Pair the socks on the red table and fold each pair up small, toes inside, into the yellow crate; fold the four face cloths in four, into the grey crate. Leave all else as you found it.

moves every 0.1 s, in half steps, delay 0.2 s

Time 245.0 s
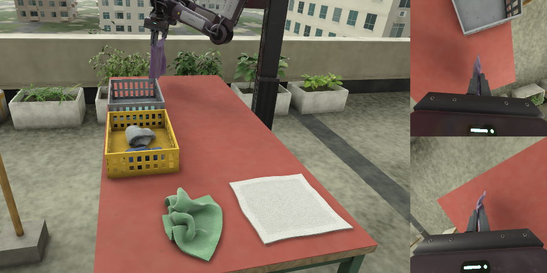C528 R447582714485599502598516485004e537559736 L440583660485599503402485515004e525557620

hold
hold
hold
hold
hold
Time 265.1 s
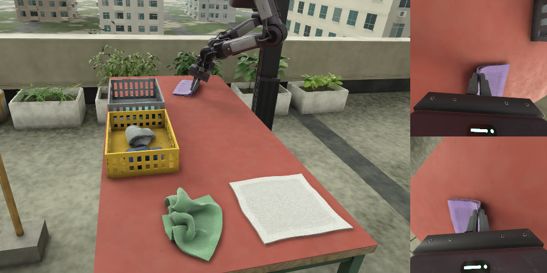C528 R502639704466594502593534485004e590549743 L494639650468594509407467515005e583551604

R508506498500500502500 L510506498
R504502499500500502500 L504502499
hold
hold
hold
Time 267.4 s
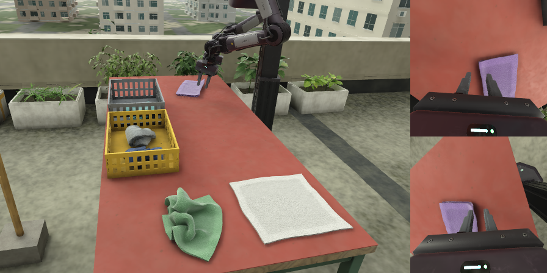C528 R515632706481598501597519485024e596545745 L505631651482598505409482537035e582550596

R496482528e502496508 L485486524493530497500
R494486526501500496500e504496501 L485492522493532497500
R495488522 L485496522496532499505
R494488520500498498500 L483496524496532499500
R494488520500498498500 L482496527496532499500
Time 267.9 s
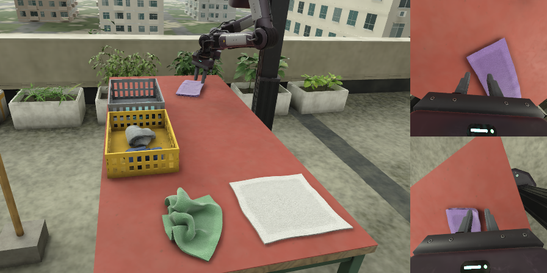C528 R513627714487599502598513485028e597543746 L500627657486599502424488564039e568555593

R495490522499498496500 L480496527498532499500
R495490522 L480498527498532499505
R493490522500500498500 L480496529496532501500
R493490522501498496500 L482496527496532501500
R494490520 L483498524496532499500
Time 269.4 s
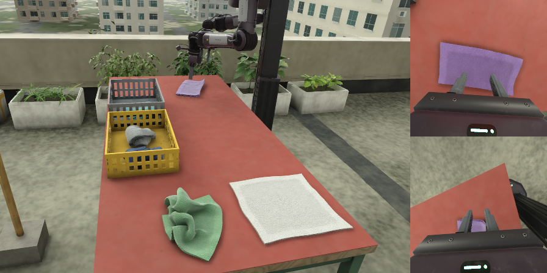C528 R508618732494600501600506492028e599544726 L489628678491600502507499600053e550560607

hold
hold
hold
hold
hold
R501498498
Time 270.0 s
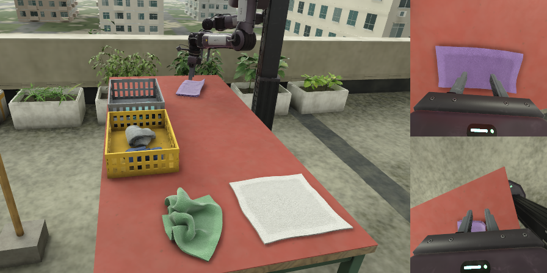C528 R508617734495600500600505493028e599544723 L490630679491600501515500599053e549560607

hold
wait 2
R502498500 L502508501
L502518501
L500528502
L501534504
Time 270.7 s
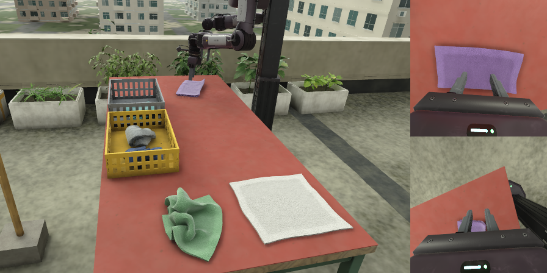C528 R508617734495600500600505493028e599544724 L490631679491600501515500599053e548560607

L503538503
L503536503
L502530501e488500503
L502520501
L502510500
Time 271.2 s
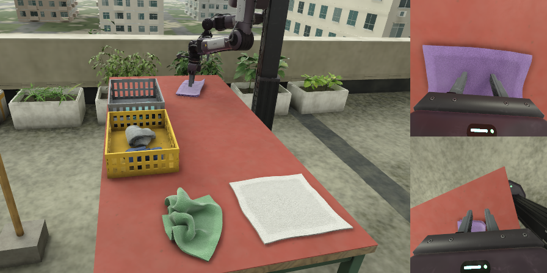C528 R508617734495600500600505493028e599544724 L490641680491600501515500599053e546561609

L502502500502502500500
hold
hold
hold
hold
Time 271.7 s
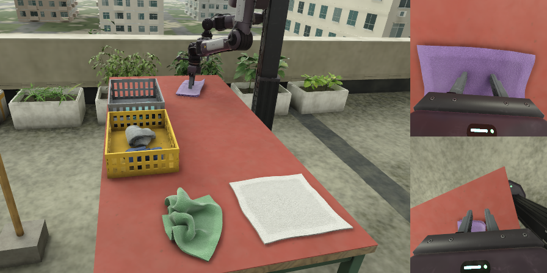C528 R508617734495600500600505493028e599544723 L490643680492600502516499599053e545561610

hold
L500504500
L500506500
L502504500
L501504498
L501506498
hold
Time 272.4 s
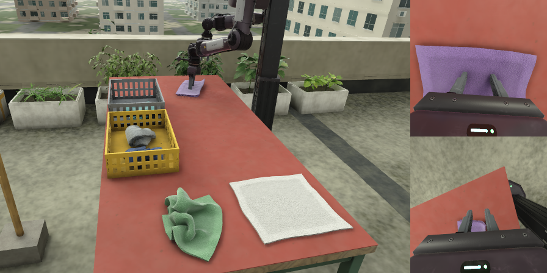C528 R508617734495600500600505493028e599544723 L490644680492600502516500599053e545561610

hold
L502506500
hold
hold
L501506498
hold
hold
L501506498500500500490
L501506498500500500490
L501506498500498500490
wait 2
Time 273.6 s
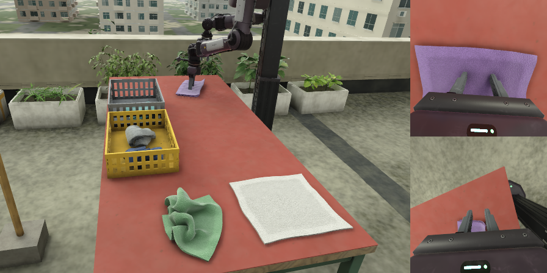C528 R508617734495600500600505493028e599544724 L490644680492600502516500599053e545561610

L502506500500500500503
L502506500500500500494
hold
L501508498500500500490
L503508497500500500490
L503506497500500500490
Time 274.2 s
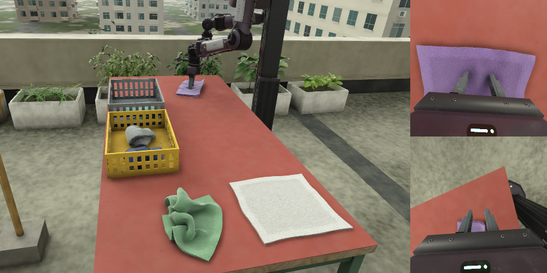C528 R508617734495600500600505493028e599544724 L489644680492600502515499599046e545561610

L503506497500500500503
L503508497500500500495
hold
hold
L503508497500502500490
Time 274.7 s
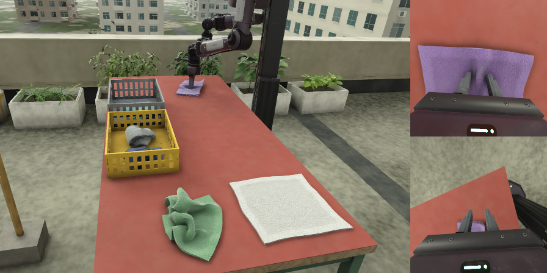C528 R508617734495600500600505493028e599544723 L489644680491600502515499599037e545561610

L503506497500502500490
hold
L503508495500500500504
hold
L503508497498498500490
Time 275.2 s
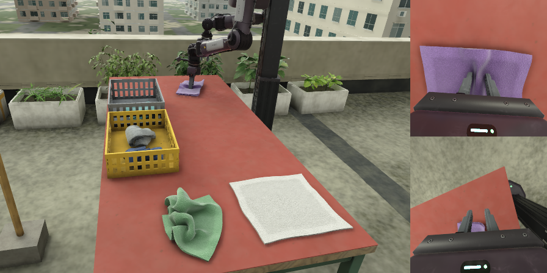C528 R508617734495600500600505493028e599544723 L489644680491600502516499599033e545561610

L505508497498498500490
L505508495500500500490
hold
L503508495500500498503
hold
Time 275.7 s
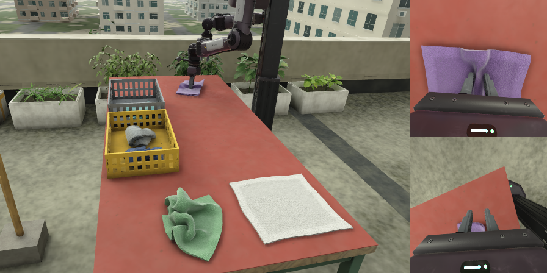C528 R508617734495600500600505493028e599544724 L489644680491600502515499599024e545561610

L503510497500500500490
L503508497500500500490
L505508497498500500490
hold
hold
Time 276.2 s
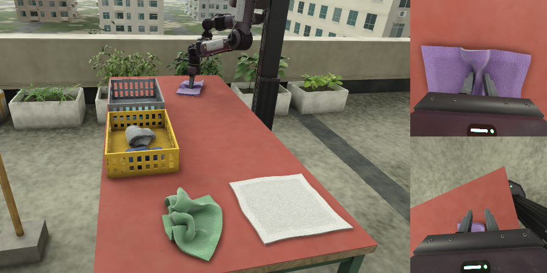C528 R508617734495600500600505493028e599544724 L489644680491600502515499599018e545561610

hold
L505508495500500500493
hold
hold
L505508497500502498504
hold
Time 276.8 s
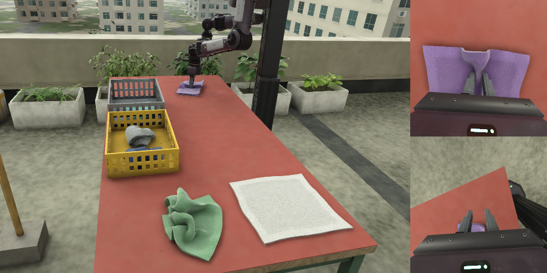C528 R508617734495600500600505493028e599544723 L489644680491600502515499599018e545561610

L505508497500500498490
L505508497500500500493
L505508497500500500493
hold
hold
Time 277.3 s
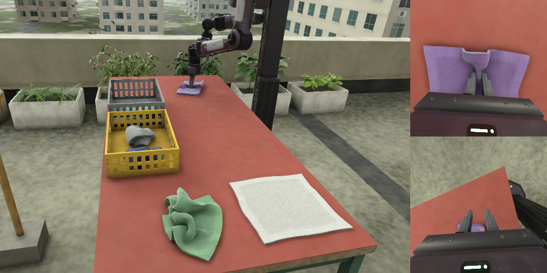C528 R508617734495600500600505493028e599544723 L489644680491600502515499599009e545561610

L506510499500500498495
L506510499500500498495
L506508499
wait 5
L507492496
L507474496498500500500
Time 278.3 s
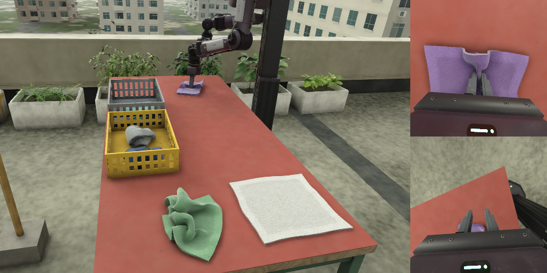C528 R508617734495600500600505493028e599544723 L489644680491600502515499599009e545561610

L503450497
L502432500
L500426500
L498426500
L492424502
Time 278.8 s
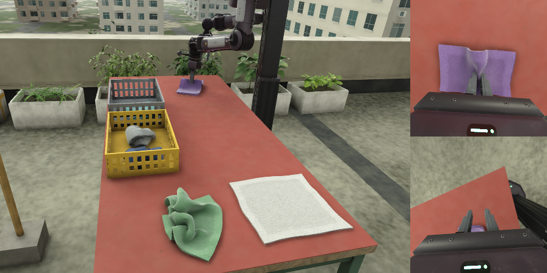C528 R508617734495600500600505493028e599544723 L490634680491600502515500599008e547561608

L487426505
L480430503
L473436498498498500500
L454452488499494504500
L438470481501490506500
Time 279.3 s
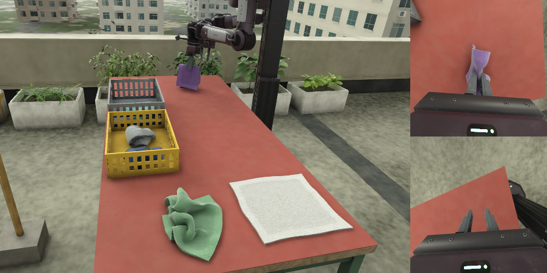C528 R508617734495600500600505493028e599544724 L487614681491600501515500599008e549561610

L431482477501488506500
L431488475499490506500
L431488475499490506500
L431490475501490504500
L431492475501490504500
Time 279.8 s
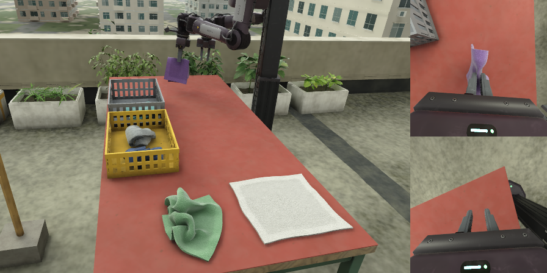C528 R508617734495600500600505493028e599544723 L470606676487599500507501600008e543561614

L433494474499490506500
L432496471499490506500
L431498469500490502500
L433500468500488500500
L437500467500488502500
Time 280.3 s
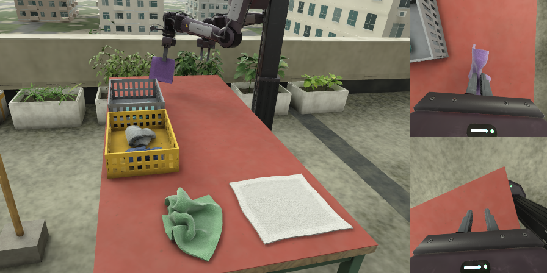C528 R508617734495600500600505493028e599544723 L452604670483599499499501600008e533559618

L439500465500488502500
L438502461500488500500
L439502457500488500500
L445502455500488500500
L448504451500488500500
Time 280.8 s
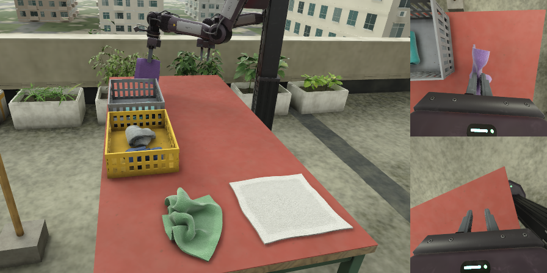C528 R508617734495600500600505493028e599544723 L432605660483599498487500599008e522556621

L453506449500490500500
L467506454500492500500
L481504463500494500500
L494500481
L501498494
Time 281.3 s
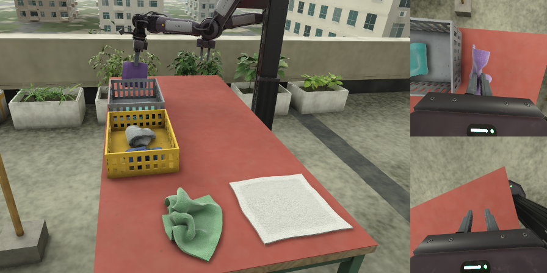C528 R508617734495600500600505493028e599544723 L418607647485599496478500597008e513552621

hold
hold
hold
L502500500500498500500
hold
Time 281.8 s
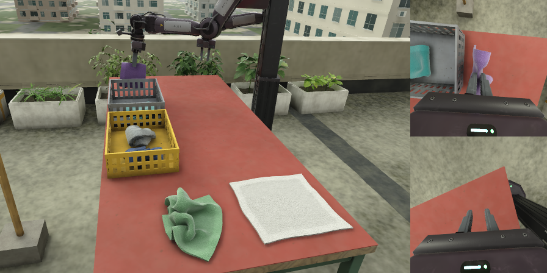C528 R508617734495600500600505493028e599544723 L416607644485599496477500597008e512551621

hold
hold
hold
hold
hold
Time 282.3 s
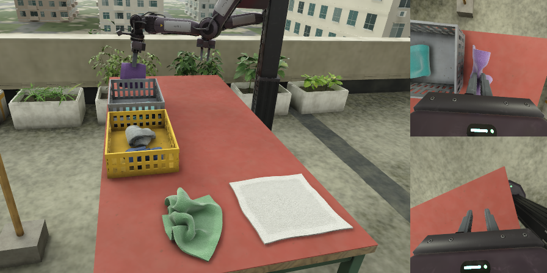C528 R508617734495600500600505493028e599544723 L416607644485599496476500597008e512551621

hold
hold
hold
hold
hold
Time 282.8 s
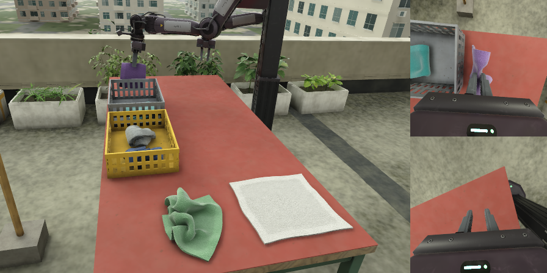C528 R508617734495600500600505493028e599544723 L416607645485599496476500597008e512551621

hold
hold
hold
hold
hold
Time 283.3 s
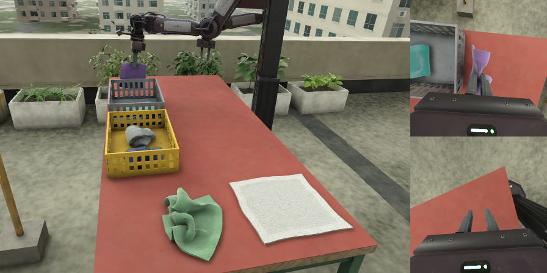C528 R508617734495600500600505493028e599544723 L416607645485599496476500597008e512551621

hold
hold
hold
hold
hold
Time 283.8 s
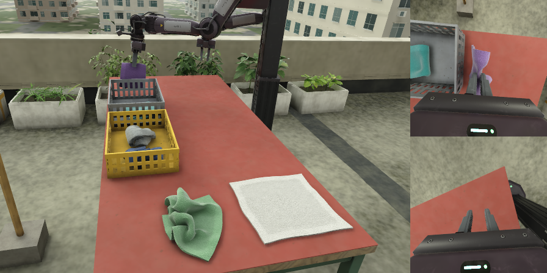C528 R508617734495600500600505493028e599544723 L416607645485599496476500597008e512551621

hold
hold
hold
hold
hold
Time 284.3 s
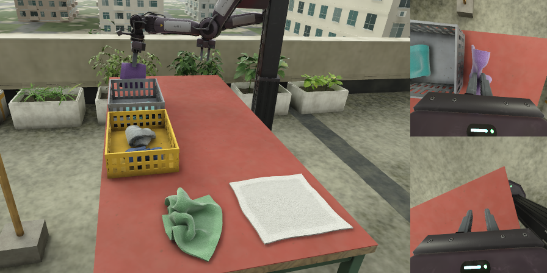C528 R508617734495600500600505493028e599544723 L416607645485599496476500597008e512551621

hold
hold
hold
L504498491
L506498482
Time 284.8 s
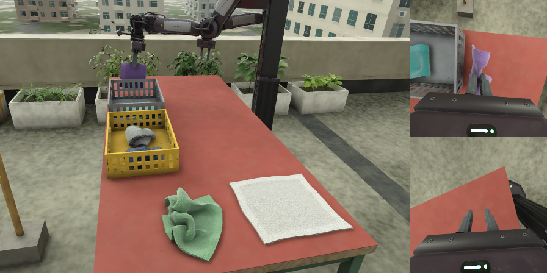C528 R508617734495600500600505493028e599544723 L416607645485599496476500597008e512551621

L510500473502498500500
L510500465504498501500
L510502463
L510504463502500501500
L510502463
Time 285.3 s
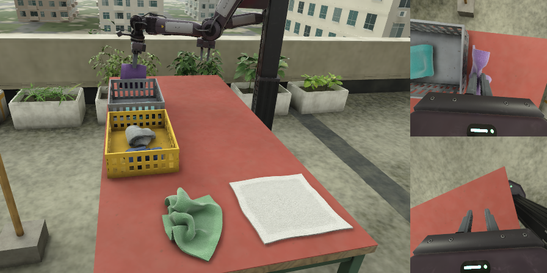C528 R508617734495600500600505493028e599544723 L417607640485599497476499597008e515553619

L510504465504498501500
L510504465
L510506465504500501500
L510506465504500501500
L511508467506498501500
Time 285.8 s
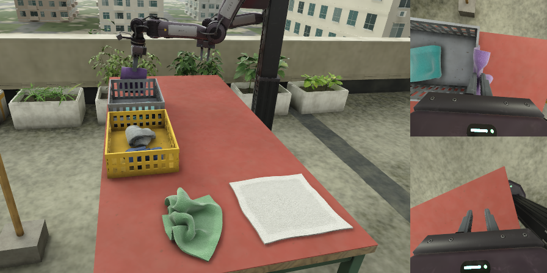C528 R508617734495600500600505493028e599544723 L420609629484599500475496597008e519555617

L511512467506500501500
L511512467507500503500
L509514467507500503500
L509516469507500503500
L509516469507498503500
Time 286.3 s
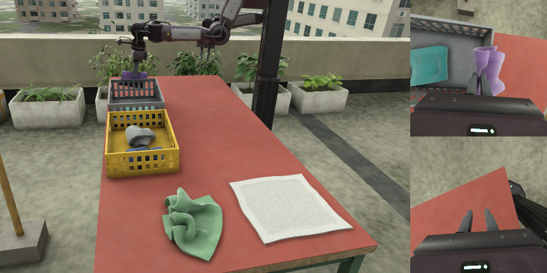C528 R508617734495600500600505493028e599544723 L422612620483598506476489596008e522556618

L510518471507500503500
L510520471506500501500
L509520475507500503500
L506516480507500503500
L506514488
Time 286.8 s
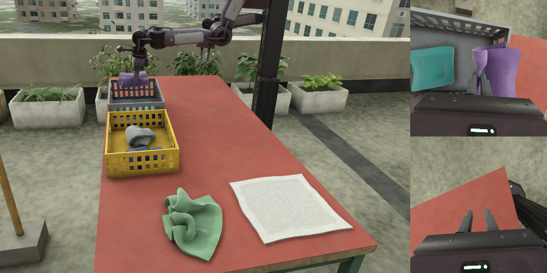C528 R508617734495600500600505493028e599544723 L424617611481597512476483596008e523557618

L503504493502500501500
L501500498
hold
L502498501
hold
